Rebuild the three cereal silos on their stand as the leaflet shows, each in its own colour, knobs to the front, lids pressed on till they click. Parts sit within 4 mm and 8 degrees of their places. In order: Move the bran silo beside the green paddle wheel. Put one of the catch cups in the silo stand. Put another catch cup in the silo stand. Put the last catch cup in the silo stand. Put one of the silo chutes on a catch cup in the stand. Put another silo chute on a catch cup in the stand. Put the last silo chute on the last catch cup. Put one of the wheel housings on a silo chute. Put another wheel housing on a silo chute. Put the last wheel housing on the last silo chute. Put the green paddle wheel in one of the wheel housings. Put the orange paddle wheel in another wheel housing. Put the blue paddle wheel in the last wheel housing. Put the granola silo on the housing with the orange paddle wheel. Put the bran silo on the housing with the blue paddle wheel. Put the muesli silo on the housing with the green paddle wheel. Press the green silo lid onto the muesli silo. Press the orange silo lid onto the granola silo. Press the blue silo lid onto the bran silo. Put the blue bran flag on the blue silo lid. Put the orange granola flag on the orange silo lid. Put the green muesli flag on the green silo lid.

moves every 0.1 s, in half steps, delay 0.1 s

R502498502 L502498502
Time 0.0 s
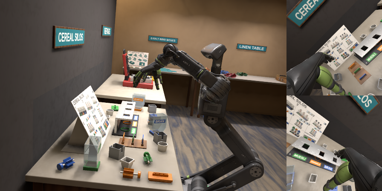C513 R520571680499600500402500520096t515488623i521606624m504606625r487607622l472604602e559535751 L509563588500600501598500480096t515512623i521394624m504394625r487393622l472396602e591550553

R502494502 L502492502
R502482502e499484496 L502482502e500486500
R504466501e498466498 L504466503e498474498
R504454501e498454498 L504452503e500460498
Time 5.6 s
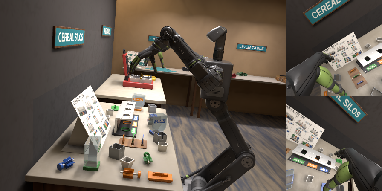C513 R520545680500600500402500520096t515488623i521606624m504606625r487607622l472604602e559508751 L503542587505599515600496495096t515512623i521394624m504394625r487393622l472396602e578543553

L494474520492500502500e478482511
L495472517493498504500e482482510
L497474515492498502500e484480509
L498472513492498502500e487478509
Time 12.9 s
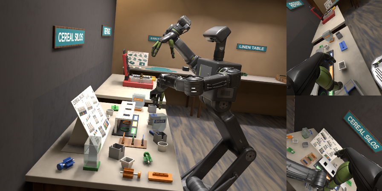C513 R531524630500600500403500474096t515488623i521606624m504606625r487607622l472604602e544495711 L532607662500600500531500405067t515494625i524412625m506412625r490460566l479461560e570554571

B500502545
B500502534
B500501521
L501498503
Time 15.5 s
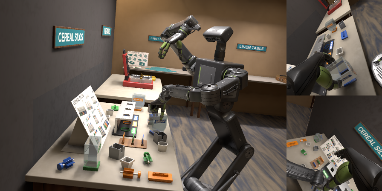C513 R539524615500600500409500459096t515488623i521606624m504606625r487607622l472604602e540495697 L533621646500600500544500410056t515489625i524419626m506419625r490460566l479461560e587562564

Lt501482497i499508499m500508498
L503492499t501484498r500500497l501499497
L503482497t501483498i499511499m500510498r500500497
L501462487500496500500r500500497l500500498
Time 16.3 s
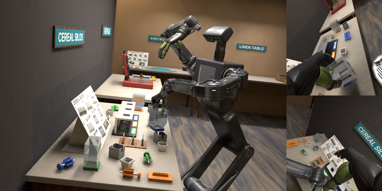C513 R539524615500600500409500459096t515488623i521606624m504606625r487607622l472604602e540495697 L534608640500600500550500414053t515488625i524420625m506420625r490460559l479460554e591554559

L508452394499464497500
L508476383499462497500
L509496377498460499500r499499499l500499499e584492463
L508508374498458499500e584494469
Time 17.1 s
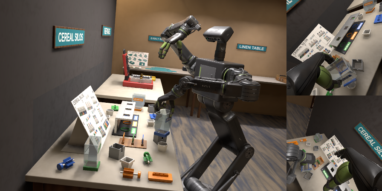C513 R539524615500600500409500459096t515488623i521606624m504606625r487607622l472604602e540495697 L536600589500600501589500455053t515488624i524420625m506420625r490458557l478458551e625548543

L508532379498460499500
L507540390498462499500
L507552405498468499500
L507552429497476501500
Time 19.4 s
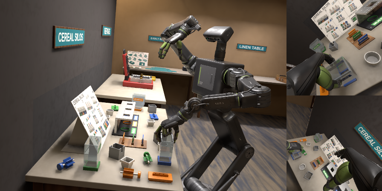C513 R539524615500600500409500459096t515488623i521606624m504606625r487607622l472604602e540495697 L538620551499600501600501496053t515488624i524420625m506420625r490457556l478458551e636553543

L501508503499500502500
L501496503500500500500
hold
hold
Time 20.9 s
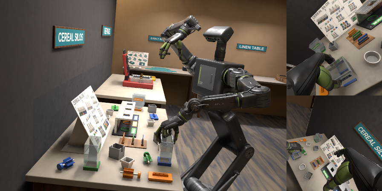C513 R539524615500600500409500459096t515488623i523605624m506606625r489544591l478546594e540495697 L538620551499600501600501496053t515488624i524420625m506420625r490457556l478458551e636553543

Rl500501487
Rt500502501i500497501m500498500r500500497l501501495 Lt502483498i499508499m500508498
R495506511500502500500t500512501i500485501m500488500 Lt501492500i500503500m500503500
R485516524500506500500t500511501m500488500 L500498504t500501500i500499500m500499500
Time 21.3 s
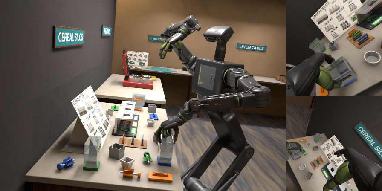C513 R539524615500600500409500459096t515488623i523605625m506606625r490540567l479539561e540495697 L538620551499600501600501496053t516488624i524420625m506420625r490457556l478458551e636553543

R467534545500510500500t500513500i501489500m500488500 L500498504t499502500i500497500m500497500
R450552563500514500500t500506501i501500500m500497500l500500499 Lt499504500i500496500m500496500
R437564577500518500500t500502500i500499500m500499500 Lt499506500i500494500m500494500r500501502l500501501
R435568583500520500500t500508500i500497500m500497500 L501496503t500504500r500500504l500500503
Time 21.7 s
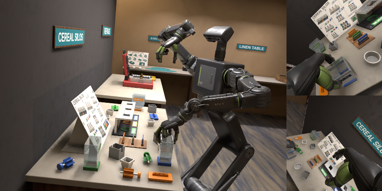C513 R532532623500600500406500466073t515503625i524590626m506592625r490540566l479539560e534498705 L538620551499600501600501496059t515491624i524417625m506417625r490457556l478458551e636554543

R434572585500522500500t501523498i499489500m500489499r500500498l500500498 L499488502t500502500r500501503l500501504
R434572585500522500500t499500500i500499500m500499500r500500499l500500499 L496478500r500502506l501503504
R434572585500520500500t499493500m500501500r500500501l500500501 L492460499l501502505
R434572585502520501500m500503500 L490438498r500499503
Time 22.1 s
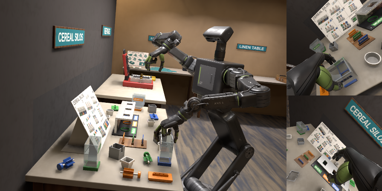C513 R517548641500600499402500482053t516517624i523584626m506586625r490540565l479539558e526507721 L538618551499600501600501496067t515495624i524412625m506412625r490459561l478460555e636553543

R434572585502522501500 L491434500r500500502
R434570585500522500500 L495448502r500500502l500500501
R435570583500522500500 L499468502
R435572583500520500500e502540560 Lr500501501
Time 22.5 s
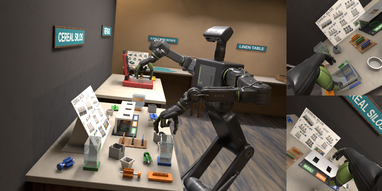C513 R502564659500600499400500498068t514506625i524588626m506589625r490540566l479539560e522518737 L536607551499600501600501496068t515495624i524412625m506412625r490459565l478461559e636550542

R432572584500520500500 L501496503
R432572584500522500500
R432572584502522501500
R433570582502520501500
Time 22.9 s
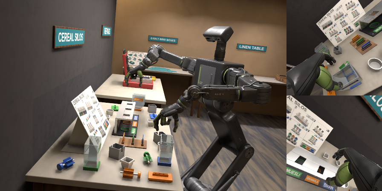C513 R487580677500600499401501514068t514506625i524588626m506589625r490540566l479539560e523527750 L536605551499600501600501496068t515495624i524412625m506412625r490460566l478461559e636550542

R435570583499520502500
R435572583499522502500
R434572585499522502500
R433572582500522500500
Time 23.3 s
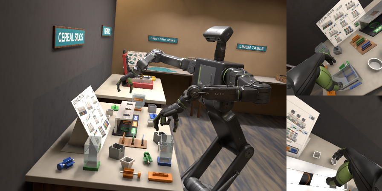C513 R472596694500600500404500529068t514506625i524588626m506589625r490540566l479539560e525536758 L536605551499600501600501496068t515495624i524412625m506412625r490460566l478461559e636550542

R433572582500522500500
R435572578501520503500e497524497
R442576573501518503500
R449576561499516502500
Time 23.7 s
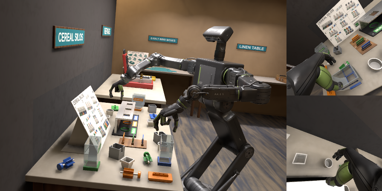C513 R457613713501600500410501544068t514506625i524588626m506589625r490540566l479539560e526543760 L536605551499600501600501496068t515495624i524412625m506412625r490460566l478461559e636550542

R465564544499512502500
R480546526
R491524511501504503500
hold
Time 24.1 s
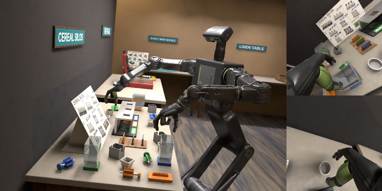C513 R449628723500600500414500552068t514506625i524588626m506589625r490540566l479539560e524549757 L535605551499600501600501496068t515495624i524412625m506412625r490460566l478461559e636550542

R501498498500500500500
hold
hold
L502498501
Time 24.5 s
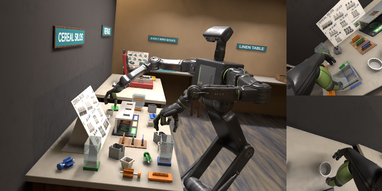C513 R448629723500600500415500552068t514506625i524588626m506589625r490540566l479539560e524550756 L536605551499600501600501496068t515495624i524412625m506412625r490460566l478461559e636550542

hold
hold
R503496499 L503498499
hold
L503498499
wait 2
R501514498t501501500m500499500
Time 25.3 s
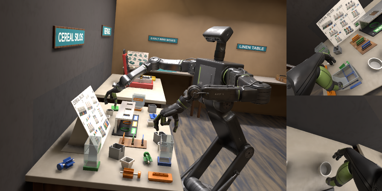C513 R448629723500600500415500552068t514506625i524588626m506589625r490540566l479539560e524550756 L536605551499600501600501496068t515495624i524412625m506412625r490460566l478461559e636550542

R500532496t501507500i500497500m500496500r500500499l500500499
R499544493t501504500i500499500m500498500
R499546493t500510500i500495500m500495500r500501498l500500498
R501538498t500497500i500501500m500501500r500500501l500500501
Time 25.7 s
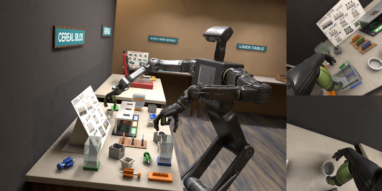C513 R448635722500600500415500552061t515510625i524586626m506586625r490540566l479539559e523553754 L536605551499600501600501496068t515495624i524412625m506412625r490460566l478461559e636550542

R502524501i500501500
hold
R503500499
hold
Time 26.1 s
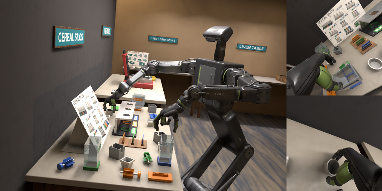C513 R448641722500600500415500552064t515508625i524586626m506587625r490540566l478539560e522556751 L536605551499600501600501496068t515495624i524412625m506412625r490460566l478461559e636550542

hold
Rt500505500i500496500m500495500
hold
Ri500496500m500495500
Rt500504500i500495500m500495500
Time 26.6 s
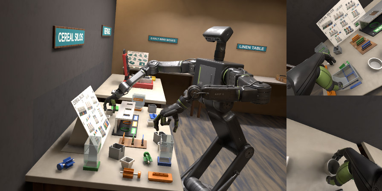C513 R448641721500600500415500552058t515511625i524583626m506583625r490540566l478539560e522556751 L536605551499600501600501496068t515495624i524412625m506412625r490460566l478461559e636550542

Rt500504500m500495500
Rt500504500i500495500m500495500
Rt500499500i500495500m500501500
Ri500499500m501500500
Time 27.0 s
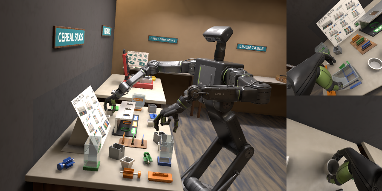C513 R448641721500600500415500552050t515514625i524579626m506579625r490540566l478539560e522556751 L536605551499600501600501496068t515495624i524412625m506412625r490460566l478461559e636550542

Rt500507499i500498499m500497499r500500499l501500499
Rt501514498i499495499m500494499r500500497l501500497
R502496501t501518498i499493499m500492499
R502488501t501516498i499492499r500500497l500500497
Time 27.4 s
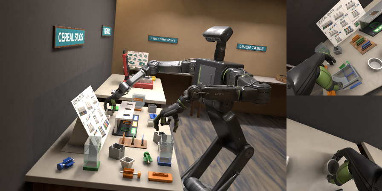C513 R448641721500600500415500552049t515514624i524578625m506578625r490540566l479539559e522556751 L536605551499600501600501496068t515495624i524412625m506412625r490460566l478461559e636550542

R503476499t501516498i499491499m500491498r500500497
R510454491500502500500l500500498
R517430481500504500500r500500497l501501498
R527406468500506500500
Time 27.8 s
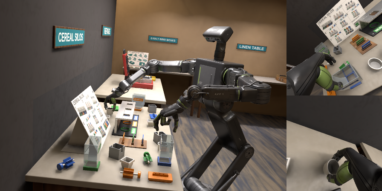C513 R448638721500600500415500553047t515515624i524577625m506577625r491540562l479539556e523553753 L536605551499600501600501496068t515495624i524412625m506412625r490460566l478461559e636550542

R536392457500510500500r500500497l500501498
R547394449500512500500e498450495
R554408438500512500500r499501498l500500498
R564432424501514498500
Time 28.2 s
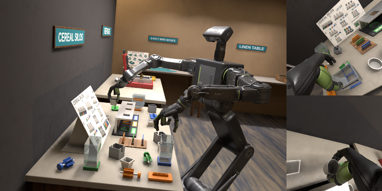C513 R456615712499600500419500558047t515515624i524577625m506577625r491540558l479541553e523544755 L536605551499600501600501496068t515495624i524412625m506412625r490460566l478461559e636550542

R574458412501516498500
R580476404500518500500r500501499l500501499
R584488399500520500500
R587496398501520498500
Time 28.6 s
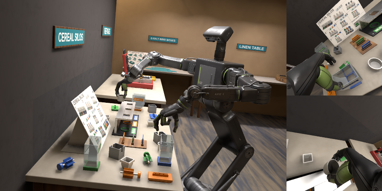C513 R471604694499600500426499568047t515515624i524577625m506577625r490541557l479541552e520539746 L536605551499600501600501496068t515495624i524412625m506412625r490460566l478461559e636550542

R587500398501520498500r500502499e483492394
R587502398501520498500e494464381
R583504401500520500500e504456377
R577518410498520499500e510486384
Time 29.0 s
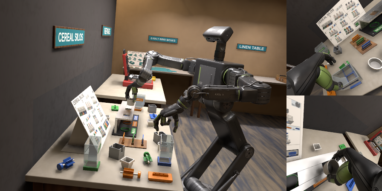C513 R489604671500600501437499578047t515515624i524577625m506577625r490543556l478542551e516536724 L536605551499600501600501496068t515495624i524412625m506412625r490460566l478461559e636550542

R571540420498518499500e514512395
R560572435500514500500
R546592446500510500500
R536606459498508499500
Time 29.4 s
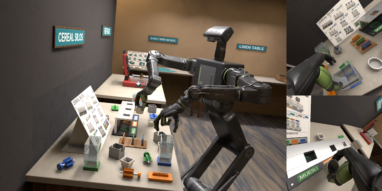C513 R503611654499600500447499585047t515515624i524577625m506577625r490543556l478542551e519537700 L536605550499600501600501496068t515495624i524412625m506412625r490460566l478461559e636550542

R528602471498506499500
R519578482
R511548490
R506520496497502501500
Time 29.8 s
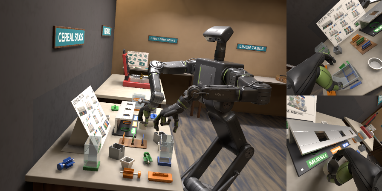C513 R511635645500600501452499588047t515515624i524577625m506577625r490543556l478542551e523552689 L536605550499600501600501496068t515495624i524412625m506412625r490460566l478461559e636550542

R504504502
L501498503
hold
hold
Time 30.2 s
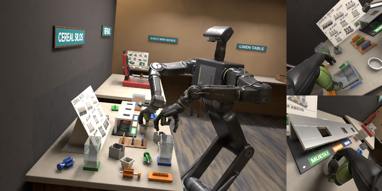C513 R511638644500600500453500588047t515515624i524577625m506577625r490543556l478542551e524554688 L536605550499600501600501496068t515495624i524412625m506412625r490460566l478461559e636550542

hold
R500498504
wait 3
R502506501501500498500
R503512499502500496500
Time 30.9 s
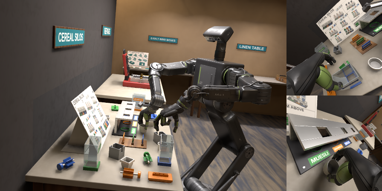C513 R511638644500600500453500588047t515515624i524577625m506577625r490543556l478542551e524554688 L536605550499600501600501496068t515495624i524412625m506412625r490460566l478461559e636550542

R503514499
R503512499
R502506501498500499500
hold
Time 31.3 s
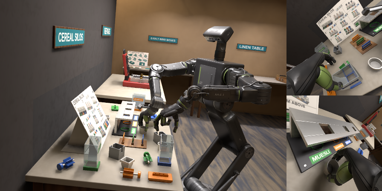C513 R512641644501600501453500588047t515515624i524577625m506577625r490543556l478542551e525556687 L536605550499600501600501496068t515495624i524412625m506412625r490460566l478461559e636550542

Rt500516498
hold
Rt500512498i500494499m500494498
Rt500504500i500498500m500498500
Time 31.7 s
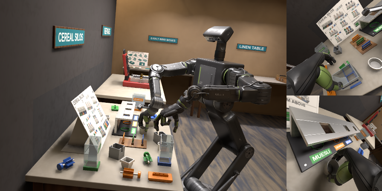C513 R512641644502600500453501588047t515515624i524577625m506577625r490543556l478542551e525557687 L536605550499600501600501496068t515495624i524412625m506412625r490460566l478461559e636550542

Rt501499500i500501500m500501500
Rt501497500i500504500m500503500
Rt501496500i500505500m500505500
Rt500491500i500510500m500510500r500498504l500499501
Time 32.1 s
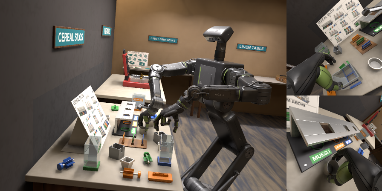C513 R512641644502600500453501588051t515513625i524579625m506579625r490543556l478542551e525557687 L536605550499600501600501496068t515495624i524412625m506412625r490460566l478461559e636550542

Rt500494500i500507500m500508500r500499504l500498505
Rm500504500r500498507l500499504
Rl500499503
R503498503496500509500r500499505l500500502
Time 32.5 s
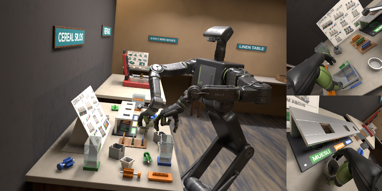C513 R512641644502600500453501588067t515506625i524587625m506588625r490541561l478540555e525557687 L536605550499600501600501496068t515495624i524412625m506412625r490460566l478461559e636550542

R505498504489500519500r500500502
R508498508484498532500r500500502l501500502
R509500509476498544500e494504513
R512504507473500551500t499500500l500500502e498526514
